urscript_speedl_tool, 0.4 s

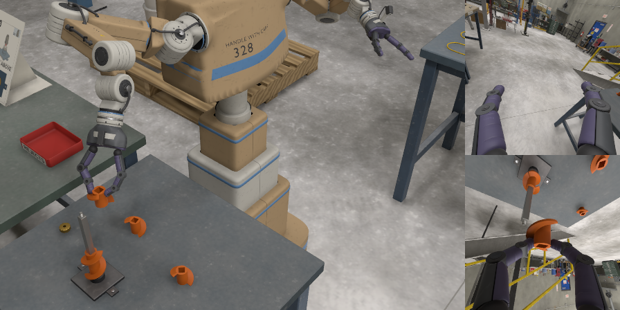R -309 859 928, -15 77 -62, 97 1 -23, 23, tips 0 -21 145, 0 19 145. L 505 864 1549, 37 29 -88, -81 -36 -46, 126, tips 0 75 146, 0 -74 147. Base. Camera 1162, 0 63 77, 100 1 0

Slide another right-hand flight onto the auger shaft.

speedl(in_tool([-0.044, -0.090, 0.037, 0.15, -0.01, 0.18]), a=5) # right
rq_move(238) # right
set_thumb([0.000, 0.000, 0.000]) # right
set_index([0.000, 0.000, 0.000]) # right
speedl(in_tool([0.000, 0.003, 0.000, 0.00, 0.00, 0.00]), a=5) # left
rq_move(0) # left
set_thumb([0.000, 0.000, 0.000]) # left
set_index([0.000, 0.000, 0.000]) # left
set_base([0.000, 0.000, 0.000])
